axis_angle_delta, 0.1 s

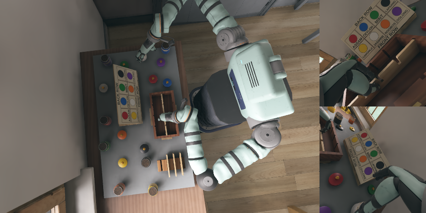R 496 -303 167, 0 0 -100, 94 34 0, 81, tips 13 -10 103, 18 89 104, 3 90 105. L 495 17 55, 6 -3 -100, -99 15 -6, 1, tips 11 -32 104, 17 -46 105, 3 -46 105. Base. Camera 541 98 1105, -4 -14 -99, -96 27 0

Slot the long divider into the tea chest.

right position: 0.0 0.0 0.0
left position: 0.0 0.0 -0.1; rotation: -0.08 0.98 -0.20 0.1; gripper: 0.6; thumb: 0.0 0.3 0.0; index: -0.1 -0.2 0.0; middle: 0.0 -0.2 0.0
base: 0.0 0.0 0.0
